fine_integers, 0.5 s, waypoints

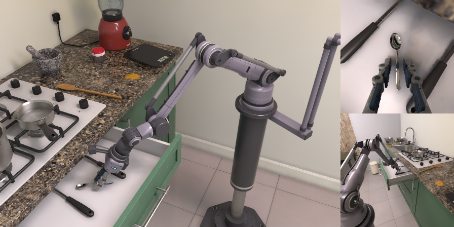R 677 -121 23, 46 -30 -83, -55 -84 0, 26. Camera 980 680 929, -49 -63 -60, -79 62 0
67677,-12087,2279,27397,-8130,8208,2598

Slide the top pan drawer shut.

63750,-4791,15980,27436,-7483,8229,2600
